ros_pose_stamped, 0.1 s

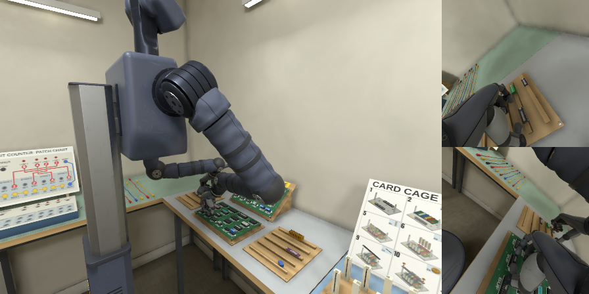R 315 83 21, 0 0 -100, 1 100 0, 11, tips 18 28 107, 18 64 108, 7 45 63, -10 42 56, -22 42 51. L 452 262 34, 0 0 -100, 2 -100 0, 28, tips 16 -17 107, 16 -77 108, 7 -44 75, -10 -40 66, -21 -39 60. Base. Camera -169 -650 506, 60 78 -18, 79 -61 0
right_pose: {position: {x: 0.3146, y: 0.0834, z: 0.0209}, orientation: {x: 0.006, y: 1.000, z: 0.000, w: 0.001}}
right_gripper: {position: 0.0113}
right_thumb: {thumb_x: 0.0177, thumb_y: 0.0281, thumb_z: 0.1071}
right_index: {index_x: 0.0176, index_y: 0.0639, index_z: 0.1084}
right_middle: {middle_x: 0.0067, middle_y: 0.0449, middle_z: 0.0627}
right_ring: {ring_x: -0.0099, ring_y: 0.0424, ring_z: 0.0559}
right_little: {little_x: -0.0218, little_y: 0.0420, little_z: 0.0510}
left_pose: {position: {x: 0.4519, y: 0.2623, z: 0.0344}, orientation: {x: 1.000, y: 0.008, z: 0.002, w: 0.000}}
left_gripper: {position: 0.0283}
left_thumb: {thumb_x: 0.0156, thumb_y: -0.0172, thumb_z: 0.1068}
left_index: {index_x: 0.0160, index_y: -0.0770, index_z: 0.1078}
left_middle: {middle_x: 0.0066, middle_y: -0.0440, middle_z: 0.0748}
left_ring: {ring_x: -0.0097, ring_y: -0.0403, ring_z: 0.0657}
left_little: {little_x: -0.0213, little_y: -0.0388, little_z: 0.0600}
base: {forward: 0.0000, left: 0.0000, turn_left: 0.000}

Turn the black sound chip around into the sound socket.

right_pose: {position: {x: 0.3146, y: 0.0832, z: 0.0206}, orientation: {x: 0.004, y: 1.000, z: 0.000, w: 0.001}}
right_gripper: {position: 0.0000}
right_thumb: {thumb_x: 0.0171, thumb_y: 0.0335, thumb_z: 0.1045}
right_index: {index_x: 0.0189, index_y: 0.0562, index_z: 0.1051}
right_ring: {ring_x: -0.0100, ring_y: 0.0426, ring_z: 0.0557}
right_little: {little_x: -0.0214, little_y: 0.0421, little_z: 0.0509}
left_pose: {position: {x: 0.4514, y: 0.2617, z: 0.0336}, orientation: {x: 1.000, y: 0.008, z: 0.002, w: 0.000}}
left_gripper: {position: 0.0285}
left_thumb: {thumb_x: 0.0151, thumb_y: -0.0171, thumb_z: 0.1074}
left_little: {little_x: -0.0211, little_y: -0.0388, little_z: 0.0600}
